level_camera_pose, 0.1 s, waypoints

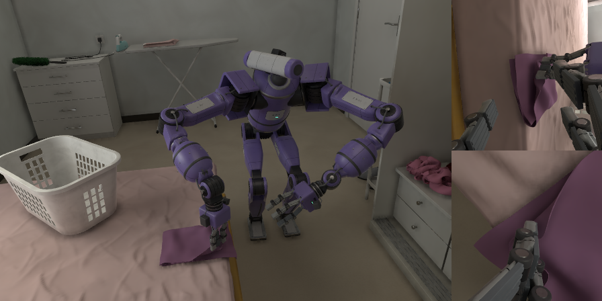R -91 882 1029, 0 100 0, -72 0 69, 0. L 144 810 1073, -85 46 -24, -42 -88 -21, 70. Camera 1375, -3 43 90, 100 7 0
R477720507500600500428500569000 L536703518415546476458412479070

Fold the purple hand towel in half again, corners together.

R481721506500600500425500566000
